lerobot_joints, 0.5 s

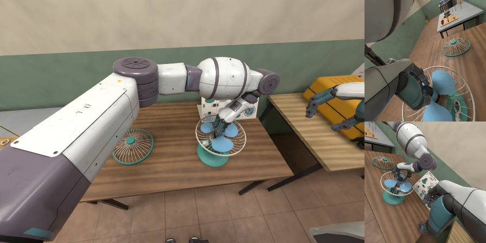R joints 62 120 -55 127 121 -37 -28, 425 -512 421, 0 1 -100, 87 49 1, 54, tips 21 21 153, 34 95 155, 9 95 154. L joints 101 -9 -97 75 102 -115 -149, 533 -226 255, 1 0 -100, 53 -85 0, 25, tips 21 -35 153, 34 -80 154, 8 -80 154. Torso joints 514. Camera 168 -6 760, 64 -4 -77, -7 -100 0
{"right_j1.pos": 61.6, "right_j2.pos": 119.8, "right_j3.pos": -54.8, "right_j4.pos": 126.8, "right_j5.pos": 121.4, "right_j6.pos": -37.4, "right_j7.pos": -28.5, "right_grip.pos": 45, "right_thumb_x.pos": 21.0, "right_thumb_y.pos": 20.9, "right_thumb_z.pos": 153.1, "right_index_x.pos": 34.1, "right_index_y.pos": 95.0, "right_index_z.pos": 154.8, "right_middle_x.pos": 9.0, "right_middle_y.pos": 95.4, "right_middle_z.pos": 154.3, "left_j1.pos": 100.9, "left_j2.pos": -9.4, "left_j3.pos": -97.3, "left_j4.pos": 75.5, "left_j5.pos": 102.3, "left_j6.pos": -114.9, "left_j7.pos": -149.1, "left_grip.pos": 21, "left_thumb_x.pos": 21.0, "left_thumb_y.pos": -35.1, "left_thumb_z.pos": 152.9, "left_index_x.pos": 34.0, "left_index_y.pos": -80.2, "left_index_z.pos": 154.4, "left_middle_x.pos": 8.4, "left_middle_y.pos": -80.0, "left_middle_z.pos": 154.2, "t1.pos": 513.7}

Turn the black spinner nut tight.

{"right_j1.pos": 61.6, "right_j2.pos": 119.8, "right_j3.pos": -54.8, "right_j4.pos": 126.8, "right_j5.pos": 121.4, "right_j6.pos": -37.4, "right_j7.pos": -28.5, "right_grip.pos": 46, "right_thumb_x.pos": 21.2, "right_thumb_y.pos": 21.2, "right_thumb_z.pos": 153.0, "right_index_x.pos": 34.1, "right_index_y.pos": 94.5, "right_index_z.pos": 154.8, "right_middle_x.pos": 9.0, "right_middle_y.pos": 94.9, "right_middle_z.pos": 154.2, "left_j1.pos": 96.3, "left_j2.pos": -1.2, "left_j3.pos": -89.8, "left_j4.pos": 75.5, "left_j5.pos": 113.3, "left_j6.pos": -98.8, "left_j7.pos": -106.7, "left_grip.pos": 27, "left_thumb_x.pos": 20.7, "left_thumb_y.pos": -32.2, "left_thumb_z.pos": 152.5, "left_index_x.pos": 34.1, "left_index_y.pos": -84.6, "left_index_z.pos": 154.5, "left_middle_x.pos": 8.4, "left_middle_y.pos": -84.4, "left_middle_z.pos": 153.5, "t1.pos": 513.7}
